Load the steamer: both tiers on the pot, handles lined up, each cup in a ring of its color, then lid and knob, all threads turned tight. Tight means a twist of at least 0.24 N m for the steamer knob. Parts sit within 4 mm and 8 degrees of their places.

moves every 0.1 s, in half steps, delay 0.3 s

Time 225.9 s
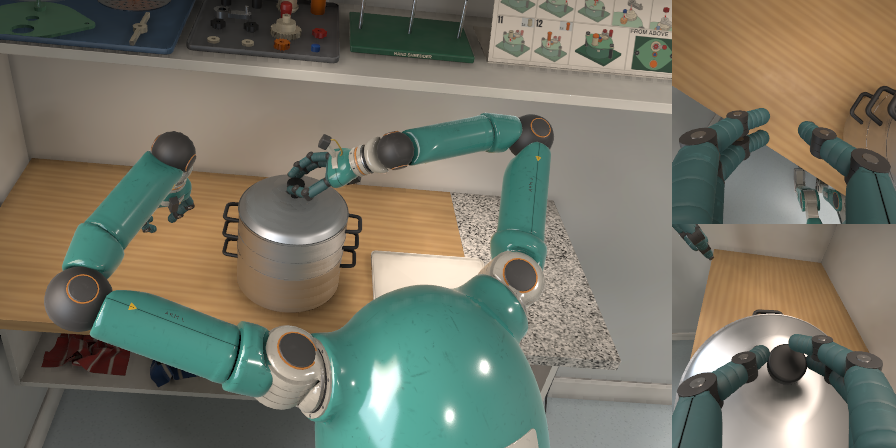C538 R499706548420555523512476596025t500478646i512513643m488528647e616674558 L435716519479591536586500551026t500522646i512479647m488479647e426685429

R542490499i500516501m500506499
R559492508
R585490516t500498500e595518472
R608488522i500502500e620528457
R617488523e624540448
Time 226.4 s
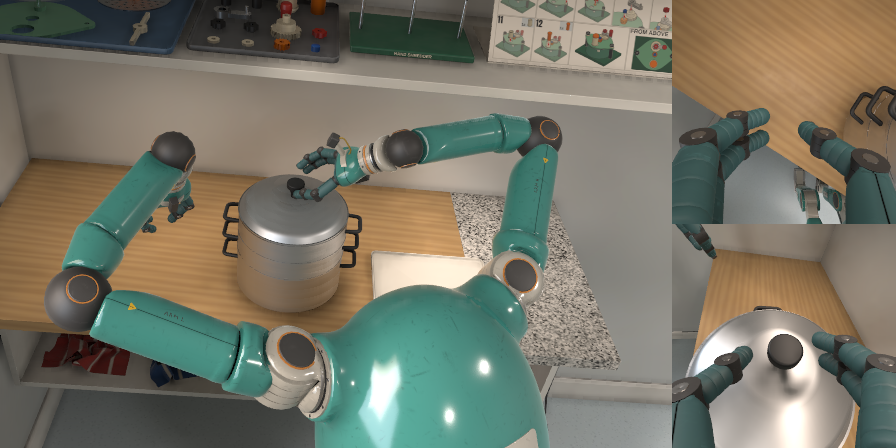C538 R505705548420555524512476596060t500461646i512535646m488541647e622674557 L435716519479591536586500551026t500522646i512479647m488479647e426685429

R611488521
R587492517
R560496511
R532498507
hold
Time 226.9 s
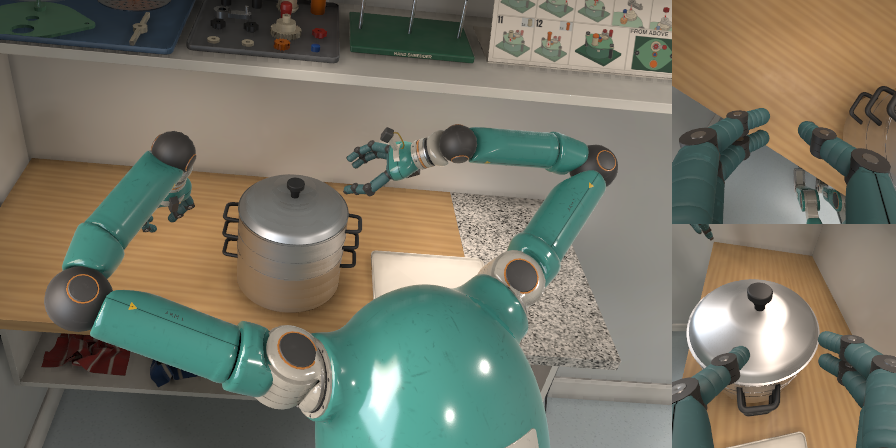C538 R532701553419554524512476596063t500459646i512539646m488540646e651683546 L435716519479591536586500551026t500522646i512479647m488479647e426685429

hold
hold
R479500496t500505500i500495500m500495500
R457500488499500502500
R436500481t500505500m500495500
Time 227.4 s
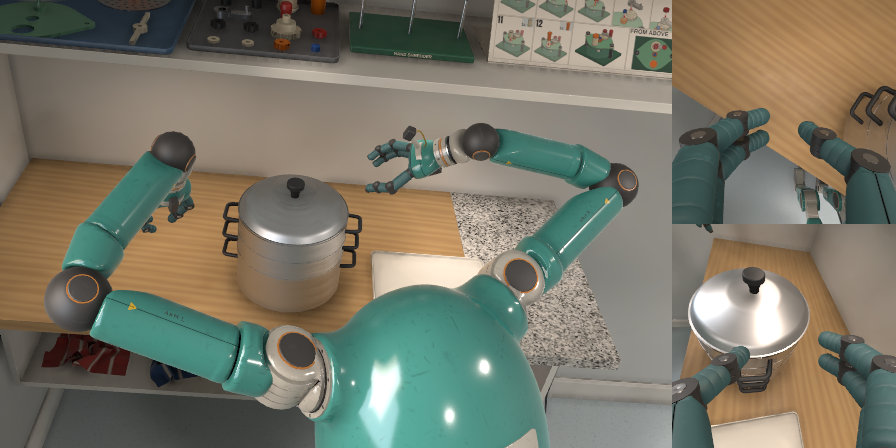C538 R540701554420555524512476596063t500459646i512539646m488540646e659687541 L435716519479591536586500551026t500522646i512479647m488479647e426685429

R425500476501500503500m500498500
R412500473499500504500t500508499i500495500m500494500e413458541
R410502473t500501500i500499500m500498500
R413506478501500503500t500499500
R422512487499500504500m500501500
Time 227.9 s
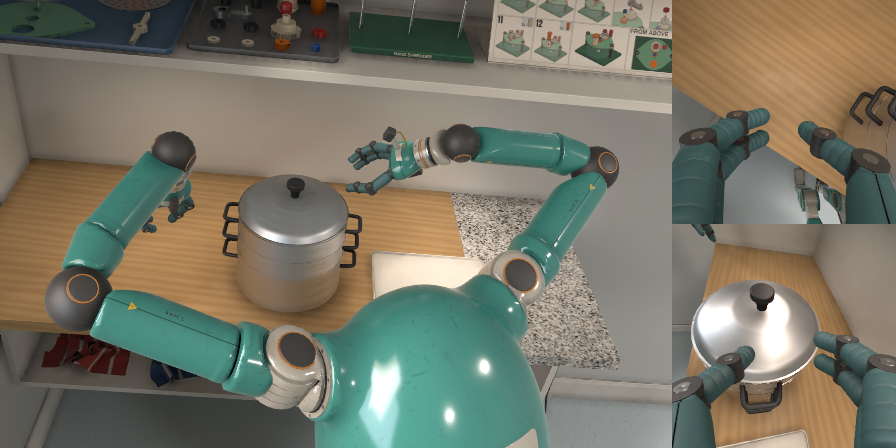C538 R528701551419554523512477597054t500464646i512535646m488536646e647681548 L435716519479591536586500551026t500522646i512479647m488479647e426685429

R439516498
R457516503
R471514504
R477512506501500503500
R479510506
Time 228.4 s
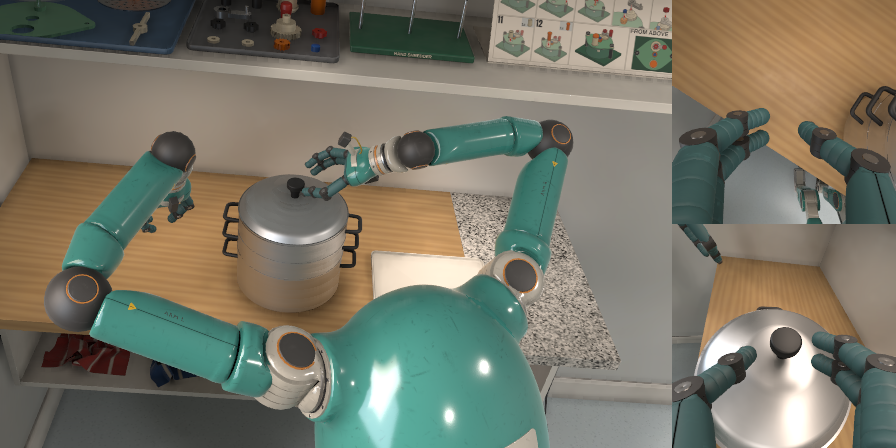C538 R506703546418552523513478597051t500466646i512533646m488533646e624675557 L435716519479591536586500551026t500522646i512479647m488479647e426685429

R482508505e484496502
R489506502
hold
hold
hold
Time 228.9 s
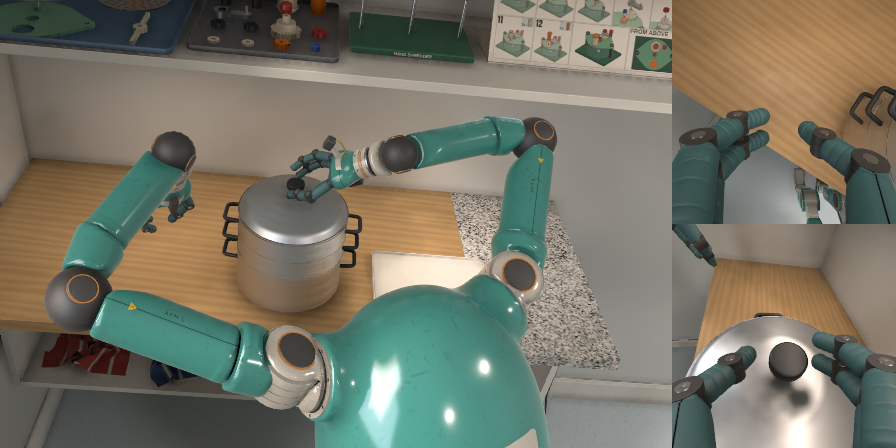C538 R500707548417551523513478597051t500465646i512534646m488534646e618675559 L435716519479591536586500551026t500522646i512479647m488479647e426685429

hold
R502500501t500504500i500496500m500496500
R503502502t500512500i500488500m500488500
R504502501t500512500
Rt500512500i500488500m500488500
R500498500t500500499i500501500m500500499
Rt500504498i500499499m500497498
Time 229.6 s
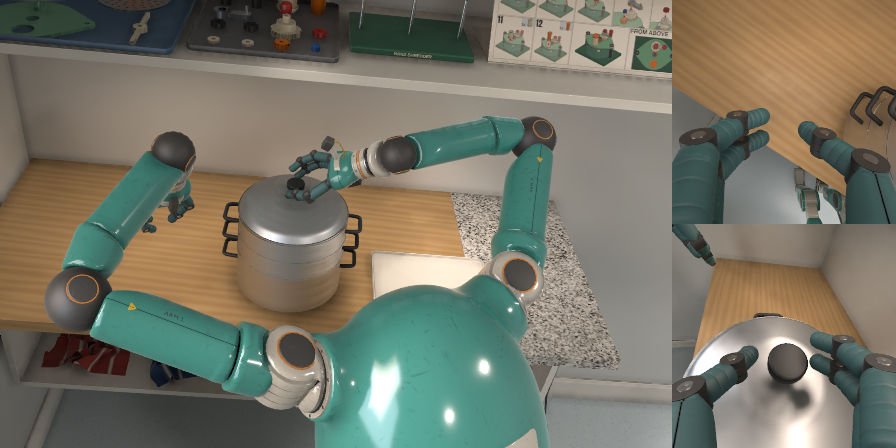C538 R499707548417551523513478597043t500470646i512530646m488530646e618675559 L435716519479591536586500551026t500522646i512479647m488479647e426685429

R500496500t500510496i500496498m500492497
R500494500t500513495i500492497m500490497
R501492498t500514496i500491498m500487497
R501492498t500509497i500496499m500488497
R502500497498500499500t500502500i500500501m500494499
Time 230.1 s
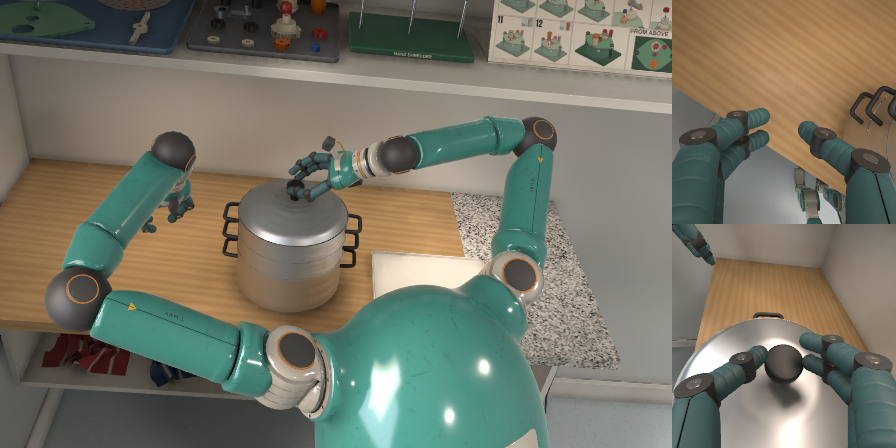C538 R500707548417551523513478597028t500477645i512521646m488524646e618675559 L435716519479591536586500551026t500522646i512479647m488479647e426685429

R501502496497500498500t500502500i500498500m500494499
R499504497496500499500t500503500m500493499
R500506500496500499500i500497499m500492498
Rt500503499i500497499m500491497
hold
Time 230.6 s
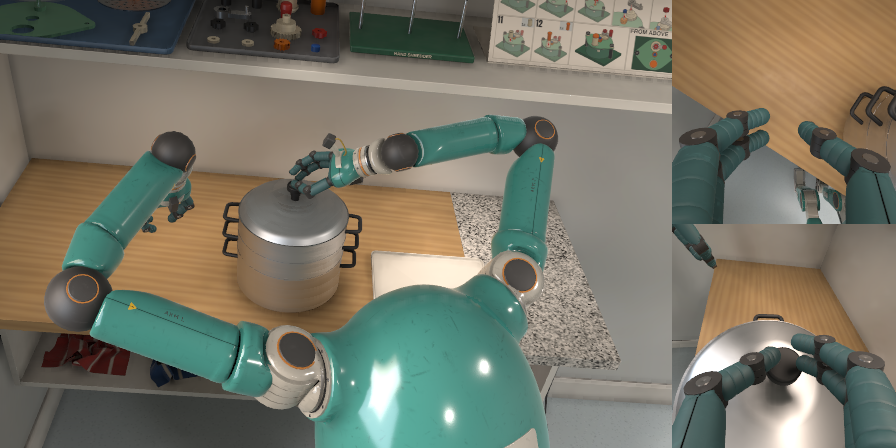C538 R500705548417552522513479597011t500488642i512514644m488519645e618674558 L435716519479591536586500551026t500522646i512479647m488479647e426685429

R500500500500500500500m500492498
Rm500492498
hold
hold
hold
Rt500490505i500506504m500500502
